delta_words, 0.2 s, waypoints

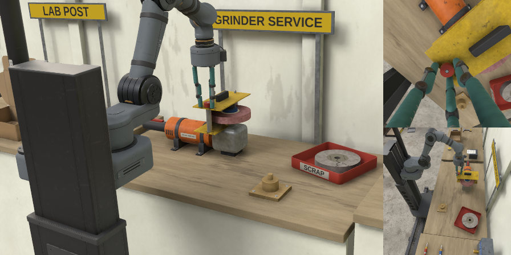R 23 532 1766, 0 100 0, 50 0 86, 38. Camera 753, -2 33 94, 100 6 0

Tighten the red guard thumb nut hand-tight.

R right 0 ccw 28
